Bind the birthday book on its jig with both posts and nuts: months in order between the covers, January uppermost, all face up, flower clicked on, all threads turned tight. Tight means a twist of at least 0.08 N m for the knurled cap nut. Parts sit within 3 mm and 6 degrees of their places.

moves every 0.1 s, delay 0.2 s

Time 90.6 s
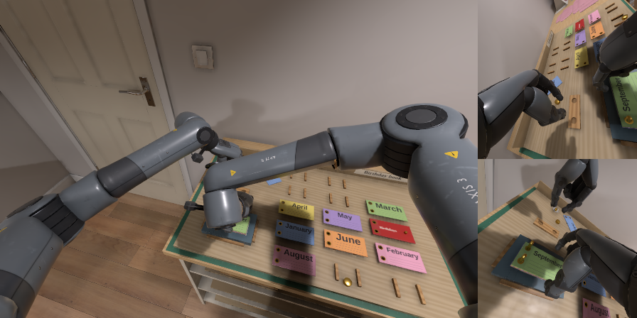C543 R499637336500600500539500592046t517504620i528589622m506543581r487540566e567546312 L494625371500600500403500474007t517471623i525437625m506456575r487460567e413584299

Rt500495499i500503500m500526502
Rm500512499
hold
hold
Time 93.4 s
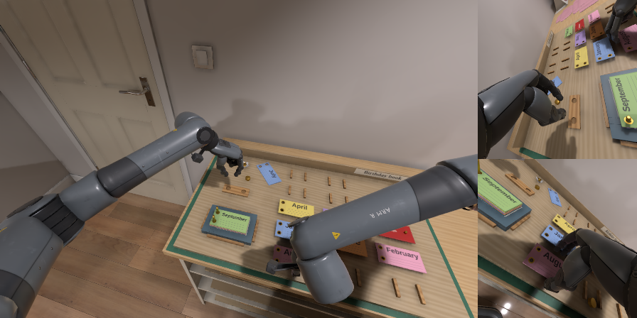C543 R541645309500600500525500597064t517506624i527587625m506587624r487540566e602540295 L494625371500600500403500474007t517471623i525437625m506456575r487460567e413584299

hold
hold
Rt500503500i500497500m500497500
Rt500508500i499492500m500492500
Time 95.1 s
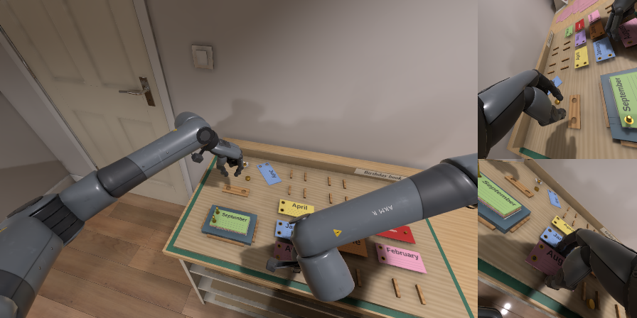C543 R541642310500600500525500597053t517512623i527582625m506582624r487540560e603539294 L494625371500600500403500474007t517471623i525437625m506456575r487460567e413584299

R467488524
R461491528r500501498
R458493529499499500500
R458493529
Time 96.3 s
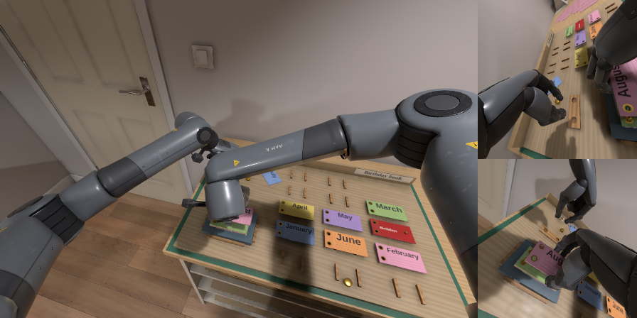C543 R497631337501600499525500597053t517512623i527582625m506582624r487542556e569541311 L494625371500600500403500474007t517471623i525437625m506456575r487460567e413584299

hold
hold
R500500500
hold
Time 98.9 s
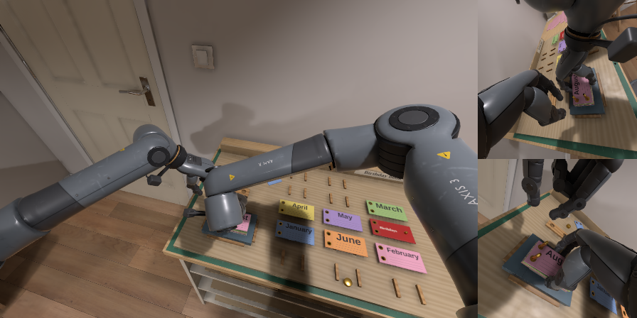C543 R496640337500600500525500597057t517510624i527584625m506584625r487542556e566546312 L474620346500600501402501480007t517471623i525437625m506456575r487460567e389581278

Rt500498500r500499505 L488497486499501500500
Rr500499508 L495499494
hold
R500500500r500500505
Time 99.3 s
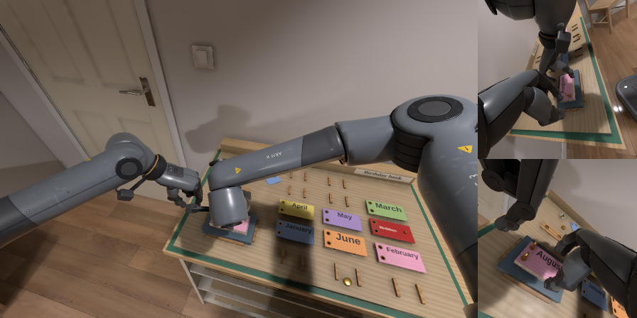C543 R498636337500600500525500597064t517507624i527587625m506587625r487541558e569543312 L466619336500600501402500483007t517471623i525437625m506456575r487460567e381575268

hold
hold
Rt500498500i500503500m500495499 L499500500
Rt500492501i501509501m500479490
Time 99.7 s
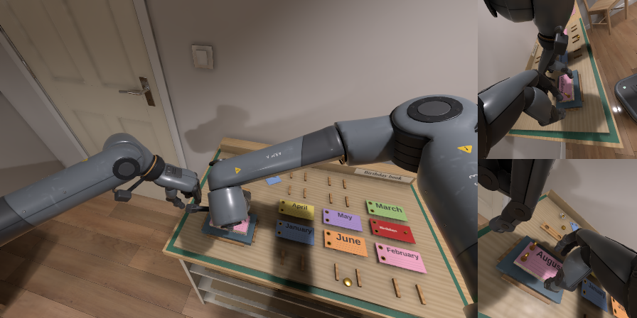C543 R498636337500600500525500597064t517506624i527587625m506587625r487540566e569543311 L465618334500600500401500483007t517471623i525437625m506456575r487460567e381574267

Rt500486500i501514500m500464473
Rt500484498i501513499m500464461
Rt501488498i501509498m500477461
Rm500491476
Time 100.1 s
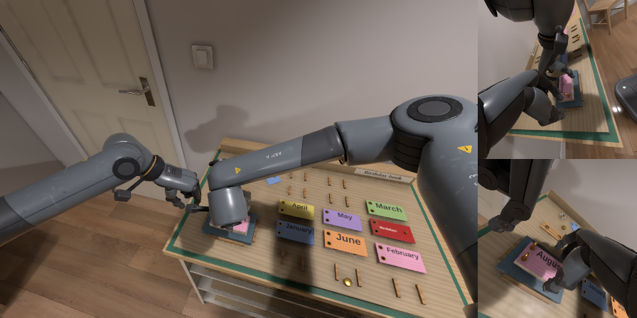C543 R498636337500600500525500597066t516499624i528596626m506566615r487541566e569543311 L465618334500600500401500483007t517471623i525437625m506456575r487460567e381574267

hold
Ri500501500m500500496
R501500501t500502501i500493501
R503500505500501500500t500508501i499487501m500500499
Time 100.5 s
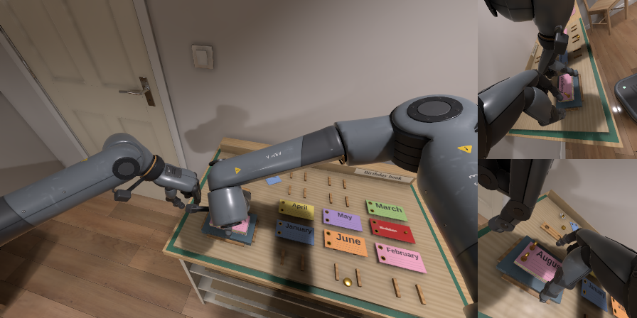C543 R498636337500600500525500597070t517487622i529605624m506544577r487541566e569543311 L465618335500600500401500483007t517471623i525437625m506456575r487460567e381574267

R507500512500504500500t500511502i499485500
R514500523500508500500t499513501i499490497
R519501532500512500500t500510501
R521501536500515500500
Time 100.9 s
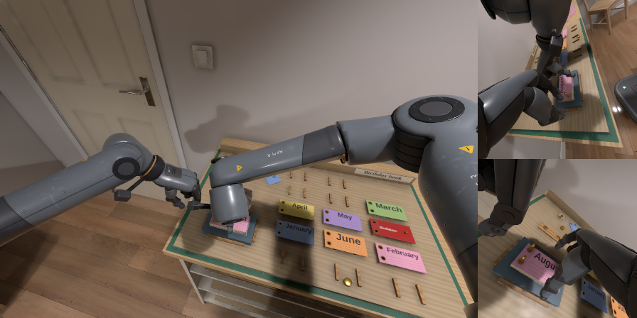C543 R499636340500600500527500596059t517492623i528593625m506544575r487541566e570543311 L465618335500600500401500483007t517471623i525437625m506456575r487460567e381574268

R521501536500517500500t500503496
R520500534500518500500t500498500i500497500
R519500532500518500500t500500499i500500501
R519501531500518499500t500501499i500499500
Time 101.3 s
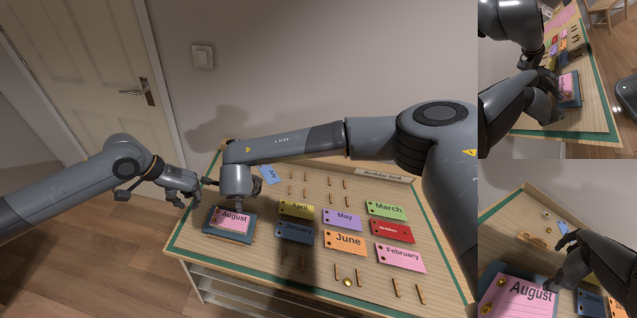C543 R507636353500600500544500590047t517503624i527588622m506544575r487541566e572545311 L465618334500600500401500483007t517471623i525437625m506456575r487460567e381574267

R518501531500518499500t500502498i500502500
R518500532500518500500t500501498
R518501532500518500500i500501500
R520502534500518500500
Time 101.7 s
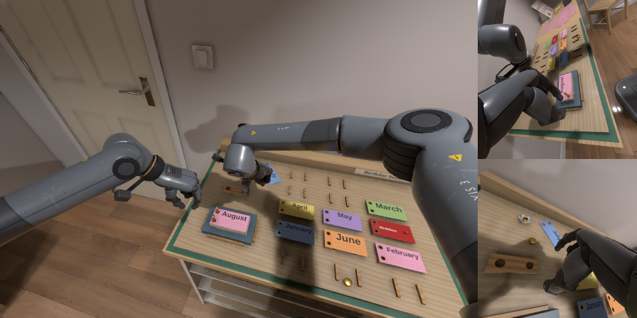C543 R517636369501600500569500572045t517504622i527587622m506544575r487541566e569548312 L465618335500600500401500483007t517471623i525437625m506456575r487460567e381574267

R521501536500517500500
R522503538500515500500
R521506537500513500500
R516514526501509500500
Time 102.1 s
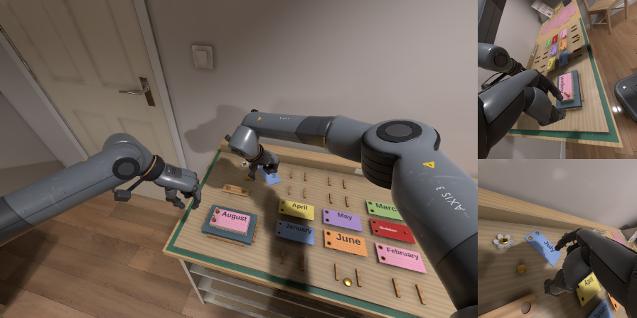C543 R525636383500600499586501551045t517504621i527588622m506544575r487541566e562554312 L465618335500600500401500483007t517471623i525437625m506456575r487460567e381574267

R509521514
R504521506501501499500
R502516502
R500508500
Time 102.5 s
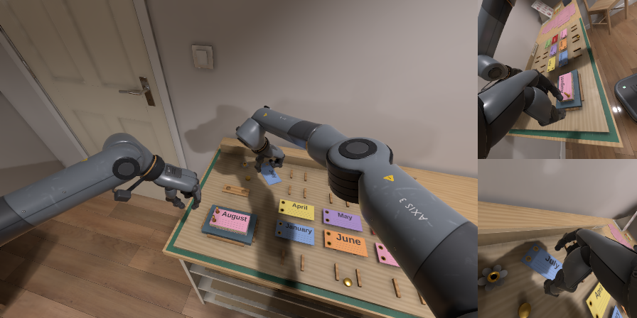C543 R532641395499600499592501539045t517504621i527588622m506544575r487541566e550563311 L465618334500600500401500483007t517471623i525437625m506456575r487460567e381574267

R500503500
hold
hold
R500499500
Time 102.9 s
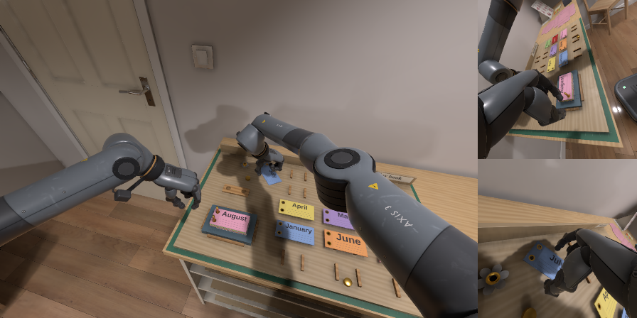C543 R533645395500600500592500538045t517504621i527588622m506544575r487541566e546566310 L465618335500600500401500483007t517471623i525437625m506456575r487460567e381574267

L500499500
R500499500e506501502 Le499503501
R500499500e510503503 Le499507501
R500499500e510504503 Le499510502
Re509504503 Le499510502
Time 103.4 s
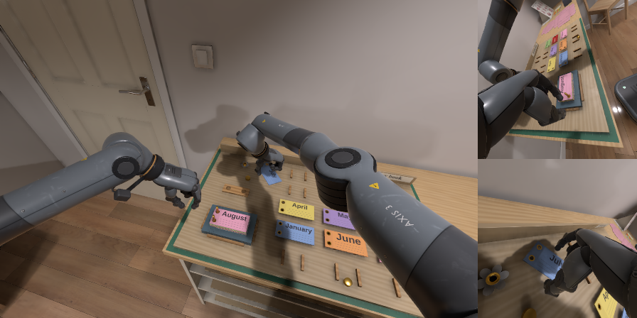C543 R533644395500600500592500539045t517504621i527588622m506544575r487541566e547565311 L465617335500600500401500483007t517471623i525437625m506456575r487460567e381574268

Re509506502 Le499511502
R500499500e509507502 Le499512502
Re507506502 Le500512502
Re506506501 Le500511502
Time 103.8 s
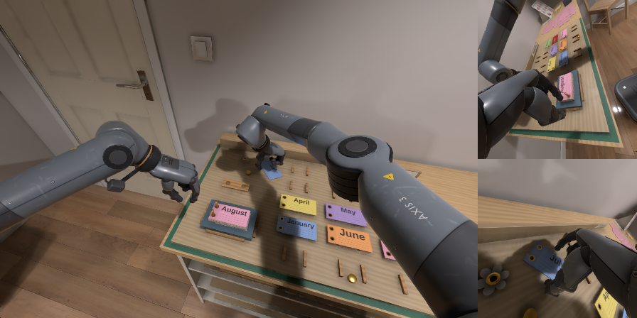C543 R532637395500600500592500538045t517504621i527588622m506544575r487541566e551560312 L465610335500600500401500483007t517471623i525437625m506456575r487460567e380571268

Re505505501 L500500500e500508502
R500501500 L500501500e500505502
Le500503501
hold
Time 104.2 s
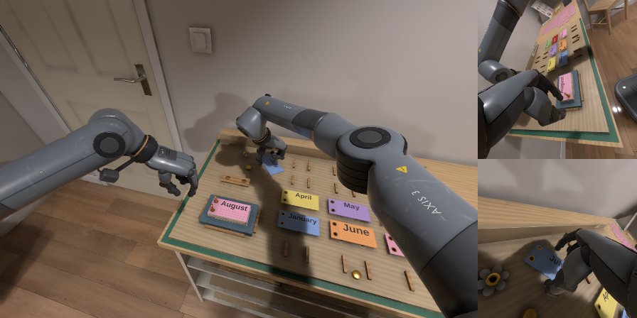C543 R533631395500600500592500538045t517504621i527588622m506544575r487541566e554557313 L465604334500600500401500483007t517471623i525437625m506456575r487460567e380569269

L500500500
R500500500
hold
hold
R501500499500501500500
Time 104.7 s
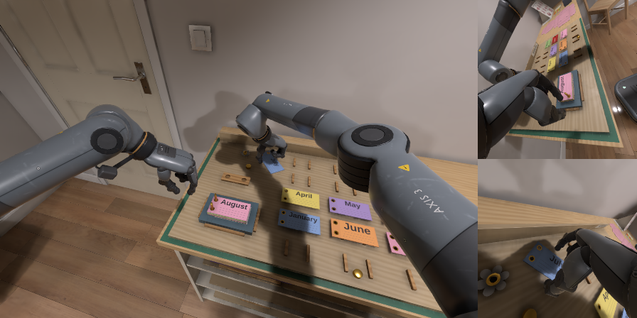C543 R532629395500600500592500538045t517504621i527588622m506544575r487541566e554555313 L465602335500600500401500483007t517471623i525437625m506456575r487460567e380568270

R501501499500503500500
R502502499500507500500
R502502499500510500500
R502503500500510500500
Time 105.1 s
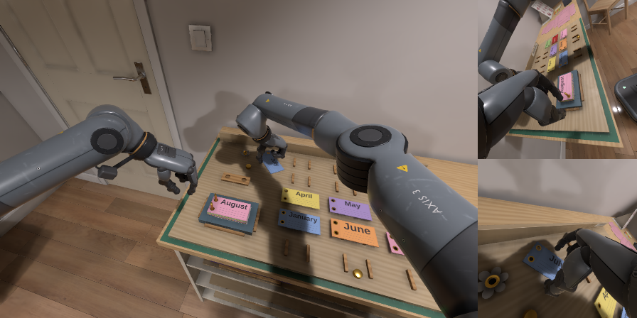C543 R533629395500600500593500536045t517504621i527588622m506544575r487541566e554556313 L465602335500600500401500483007t517471623i525437625m506456575r487460567e380568270

R502505499500507500500
R501507499500504500500
R500509500
R500508500
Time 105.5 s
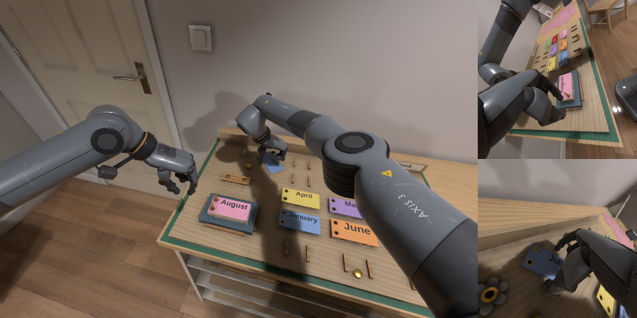C543 R534631395500600500597500523045t517504621i527588622m506544575r487541566e548558312 L465602335500600500401500483007t517471623i525437625m506456575r487460567e380568270

R500508500
hold
hold
R500509500499499501500i500501501
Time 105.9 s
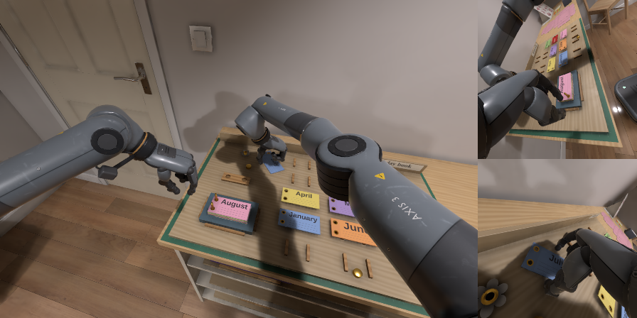C543 R534631396501600501598499522045t517504621i527588622m506544575r487541566e546560312 L465602335500600500401500483007t517471623i525437625m506456575r487460567e380568270

R500510500t500502497i500498496
R500511500t500508490i500492489
R500513500t500513487i499488488
R502511500499500499500t500510495i500495499
R503507500i500497501m500500498r500500499
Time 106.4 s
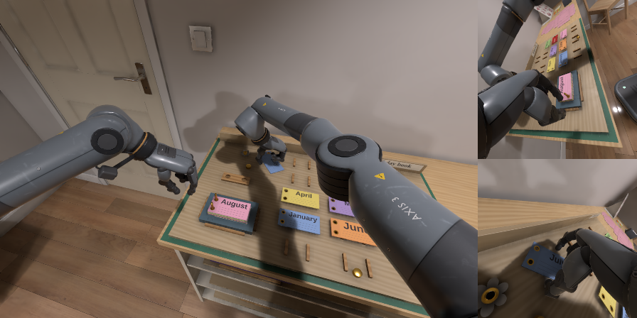C543 R533632396500600501597499523043t517505618i527585618m506544575r487541566e546560312 L465602335500600500401500483007t517471623i525437625m506456575r487460567e380568270

Rm500500497r500500497
R502507500
Rt500504500i500499499m500500497r500500497
Rm500500497
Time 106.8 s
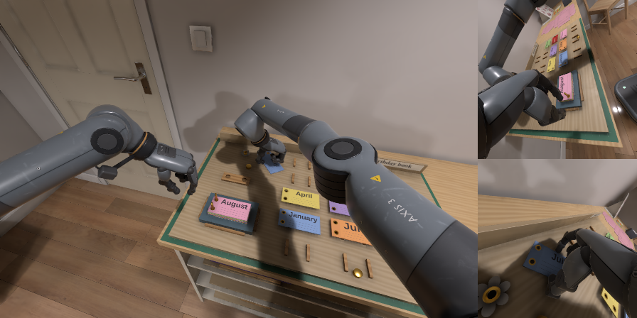C543 R534633396501600501597499523032t517512612i527577613m506544573r487541565e545561312 L465602335500600500401500483007t517471623i525437625m506456575r487460567e380568270

hold
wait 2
R502506499
R502505499
hold
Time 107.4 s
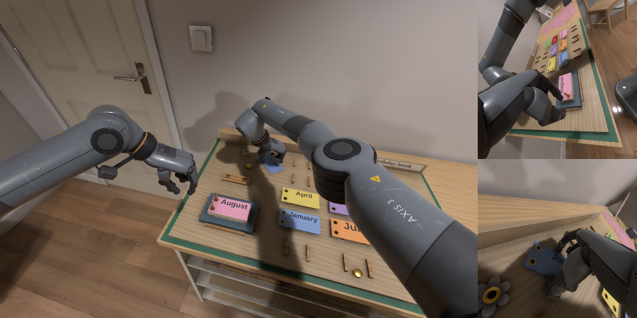C543 R533633396500600501597499522032t517512612i527577612m506544570r487541562e545561312 L465602335500600500401500483007t517471623i525437625m506456575r487460567e380568270

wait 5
R502504500
R502503500
R502501500t501504499i500498499m500500499r500501499
R502499500
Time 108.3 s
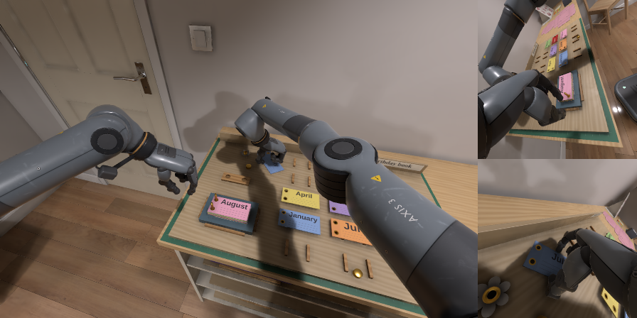C543 R533633396501600501597499523032t517512612i527577612m506544570r487541562e545561312 L465602335500600500401500483007t517471623i525437625m506456575r487460567e380568270

R501496500
R500491499t500504499i500497499r500500499
R500486499t500505500i500496499m500500499
R500483500t500505499i500495498m500500498r500500498
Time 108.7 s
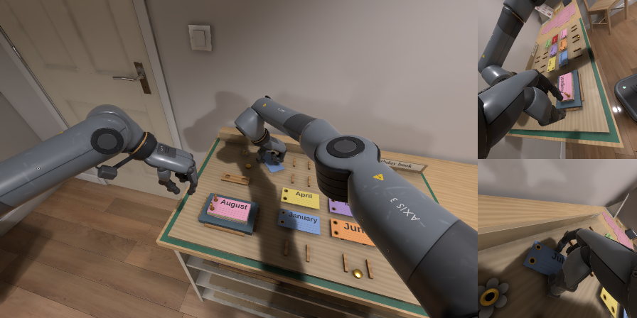C543 R534633395501600500597499523031t517513611i527578612m506544569r487541561e545560311 L465602335500600500401500483007t517471623i525437625m506456575r487460567e380568270

R500476497t501506499i500494498
R499471492500499500500t501507499m500500498r500501498
R497476480500495500500t501508499i500493498m500501498r500501498
R495486469500490500500m500501498r500501498
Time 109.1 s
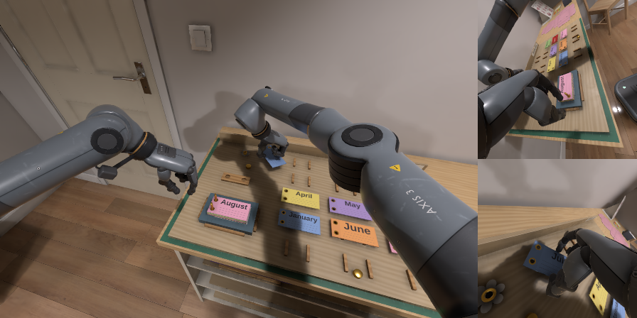C543 R534623394501600501597499523031t517514611i527578612m506544567r487541560e550555312 L465602335500600500401500483007t517471623i525437625m506456575r487460567e380568270

R495492463500486500500m500501498
R494495459500484500500
R493496459499482501500
R494496461499481501500
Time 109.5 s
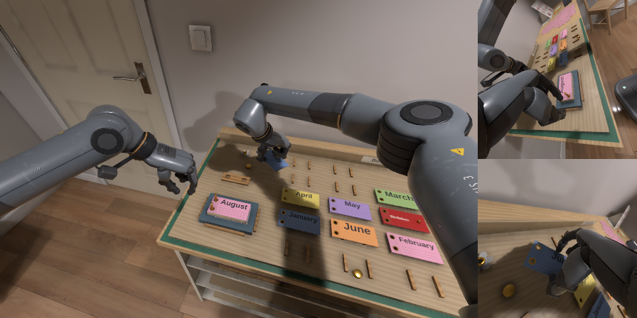C543 R532618383501600501594498535031t517514611i527578612m506545565r486543558e567545312 L465602335500600500401500483007t517471623i525437625m506456575r487460567e380568270

R494496463499481500500
R494496465500481500500
R494497465500481500500
R495497465499482500500
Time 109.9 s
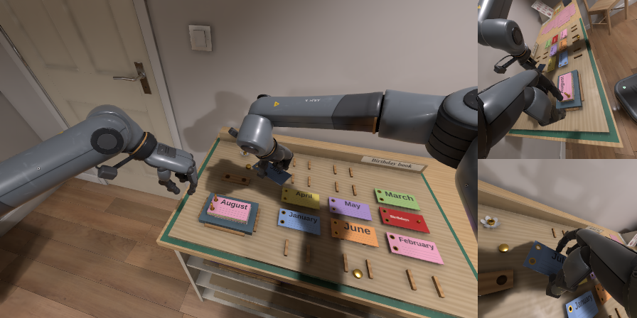C543 R529617366501600501580499560031t517514611i527578612m506545564r486543557e580538308 L465602335500600500401500483007t517471623i525437625m506456575r487460567e380568270

R494496463499482500500
R494496461499481500500
R491496459499482501500
R486496459500484501500
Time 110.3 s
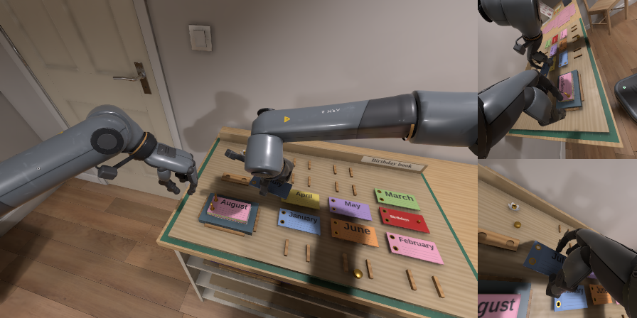C543 R526615348500600501558499582031t517514611i527578612m506545564r486543557e588533303 L465602335500600500401500483007t517471623i525437625m506456575r487460567e380568270

R475497469500488500500 L503501503
R463498486 L506502508
R455500501 L512503517500499500500
R452501510499500500500 L520505527500498500500
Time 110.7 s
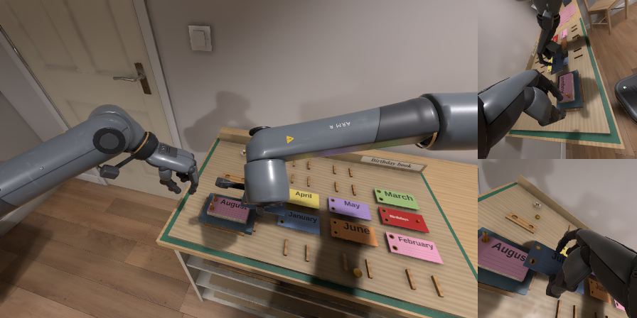C543 R517614334500600501539499592031t517514611i527578612m506545564r486543557e590530302 L466602336500600500401500483007t517471623i525437625m506456575r487460567e380569271

R459502510 L527506533500498500500
R472503507 L531506536501497500500
R485505504 L533506538501497500500
R494508501 L533506539501497500500
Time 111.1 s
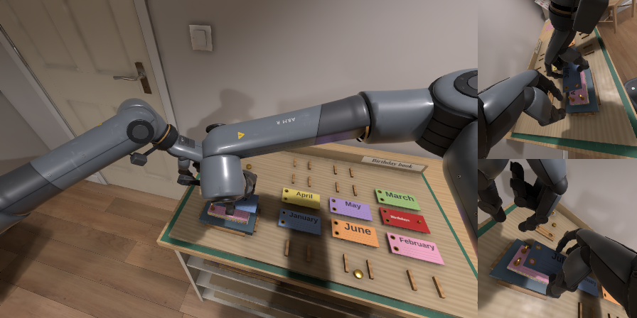C543 R499614336501600500539500592031t517514611i527578612m506545564r486543557e573533309 L475604347500600499402500480007t517471623i525437625m506456575r487460567e389573281

R499507500 L531506538501497499500
L528506535501497499500
R501501500 L521504527
L514502518501499500500
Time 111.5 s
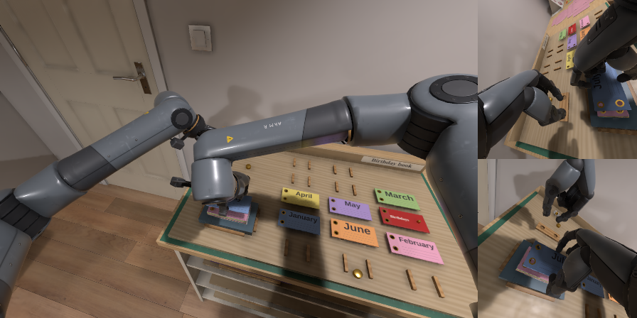C543 R496617337500600500539500592031t517514611i527578612m506545564r486543557e568535310 L489607364500600499403500476007t517471623i525437625m506456575r487460567e403577296

L507501510
hold
hold
hold
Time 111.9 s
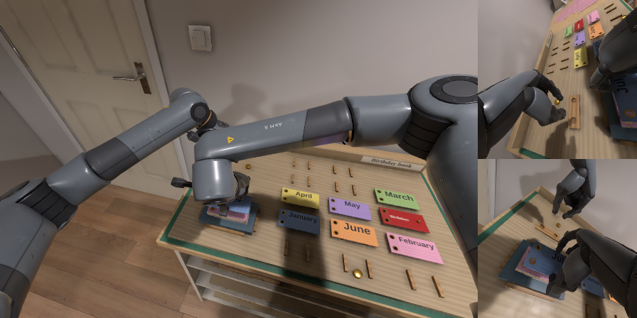C543 R496617337500600500539500592031t517514611i527578612m506545564r486543557e569536310 L494608371500600500403500475007t517471623i525437625m506456575r487460567e412577302

R499501501500501500500
R497504501500502500500
R498507500500502500500
R499508500 L500500500
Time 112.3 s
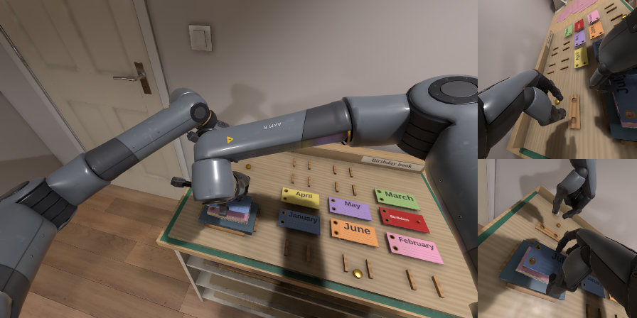C543 R496618338500600500540500592031t517514611i527578612m506545564r486543557e568536310 L494608371500600500403500475007t517471623i525437625m506456575r487460567e412577302

R500508500
R500507500
R500505500
hold
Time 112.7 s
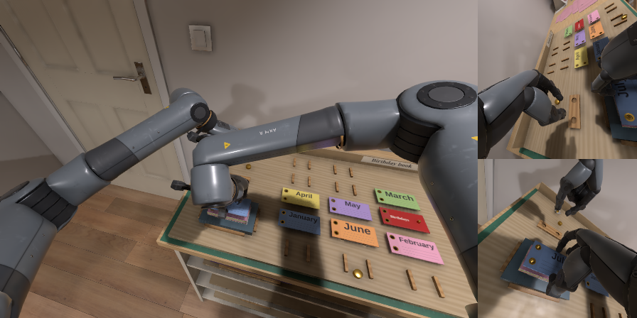C543 R495621337500600500541500591031t517514611i527578612m506545564r486543557e567538311 L494608371500600500403500475007t517471623i525437625m506456575r487460567e412577302

hold
hold
R500504499
R500508499
R500511500
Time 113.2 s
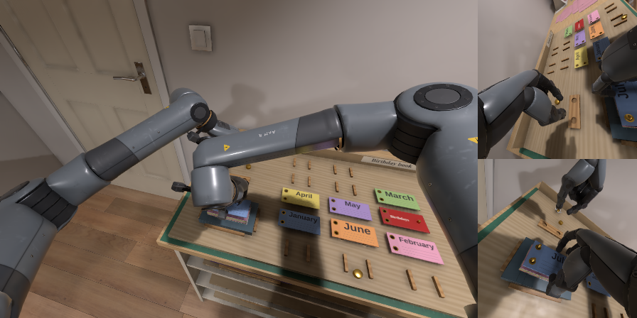C543 R495622338500600500541500591031t517514611i527578612m506545564r486543557e567539311 L494608371500600500403500475007t517471623i525437625m506456575r487460567e412577302

R500510500t501506499i499494499m500500499r500500499
R500506500t501502500i500498500m500500499
Rt500499501i500500501m500500501r500500501
Rt500499502i500502502m500500501r500500501
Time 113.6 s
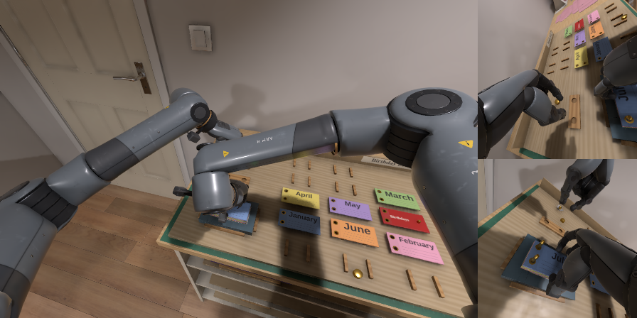C543 R495626338500600500541500591031t517514611i527578612m506545564r486543557e566541312 L494608371500600500403500475007t517471623i525437625m506456575r487460567e412577302

Rt500498504i500503504
Rt500498504i500503505
Rt500497505i500504506
Rt500498504i500503505
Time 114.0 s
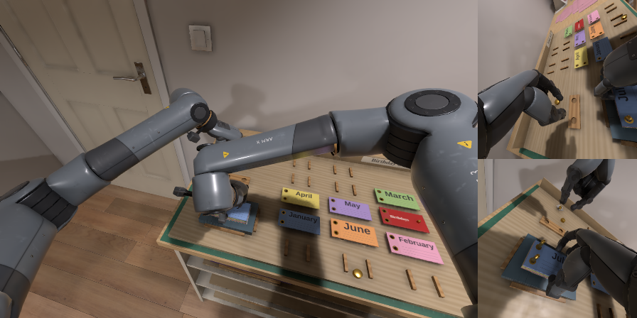C543 R495626338500600500541500591035t516512614i527581615m506545564r486543558e566541312 L494608371500600500403500475007t517471623i525437625m506456575r487460567e412577302

Rt500498504i500502504
Rt500499502i500501501m500499502r500499502
R500498500t500499500m500499505r500499505
R503492499t501499499i500501499m500499507r500498506
R507486498m500499507r500499505
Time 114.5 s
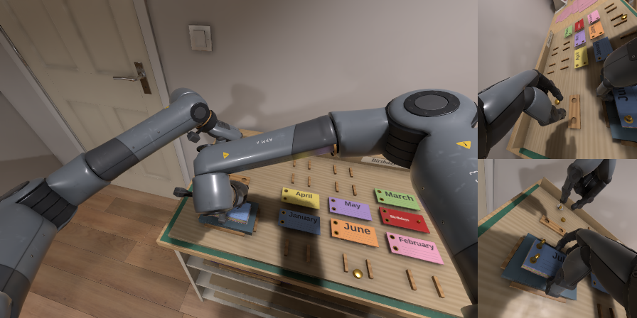C543 R495627338500600500541500591040t516508619i527585621m506545565r487542558e565541312 L494608371500600500403500475007t517471623i525437625m506456575r487460567e412577302

R508483498m500500505r500499504
R507484498t500499500m500500503
R505490499m500500502r500500502
R502496499
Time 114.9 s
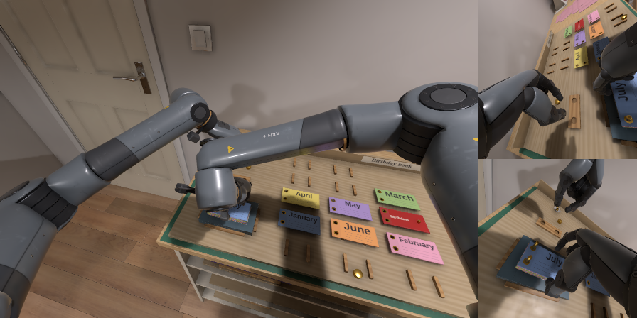C543 R497622337500600500541500591041t517507618i527585620m506543573r487541564e569538311 L494608371500600500403500475007t517471623i525437625m506456575r487460567e412577302

Rm500500501r500500501
hold
hold
Rt500498501i500503502m500500504
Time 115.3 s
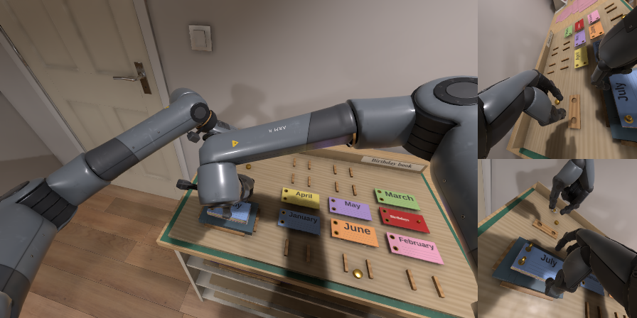C543 R499619337500600500541500591041t517507618i527586620m506543575r487540566e570536310 L494608371500600500403500475007t517471623i525437625m506456575r487460567e412577302

Rt500492504i501510505m500505522
Rt500487504i501513505m500529543
Rt500485503i501516502m500552544
Rt500488500m500553528
Ri501506498m500539508
